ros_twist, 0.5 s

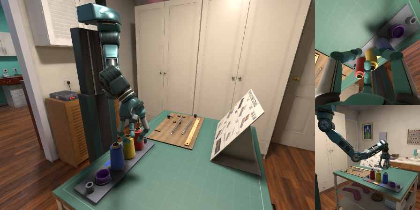R 494 -295 147, -1 0 -100, -95 -30 1, 31, tips 0 -24 152, 20 12 151, -21 12 152. Base. Camera 838 -670 452, -50 80 -32, 85 53 0

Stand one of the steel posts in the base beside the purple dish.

twist: {linear: {x: 0.021, y: 0.231, z: -0.009}, angular: {x: 0.02, y: 0.00, z: 0.40}}
gripper: {position: 0.031}
thumb: {thumb_x: 0.000, thumb_y: -0.009, thumb_z: 0.006}
index: {index_x: 0.014, index_y: 0.009, index_z: 0.007}
middle: {middle_x: -0.014, middle_y: 0.007, middle_z: 0.007}
cmd_vel: {linear: {x: 0.000, y: 0.000}, angular: {z: 0.000}}
